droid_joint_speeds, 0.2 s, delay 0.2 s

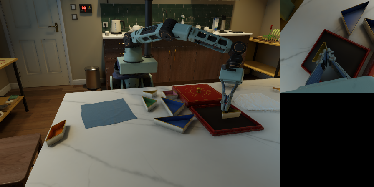R joints -21 72 47 49 100 -79 111, 680 321 75, 42 -34 -84, -71 -70 -7, 2. Torso joints 276. Base. Camera 1358 -216 477, -90 18 -40, 20 98 0

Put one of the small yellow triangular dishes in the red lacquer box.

[-0.01, 0.06, -0.02, 0.00, -0.02, 0.05, 0.04, 1.00, 0.000, 0.000, 0.000, 0.00]
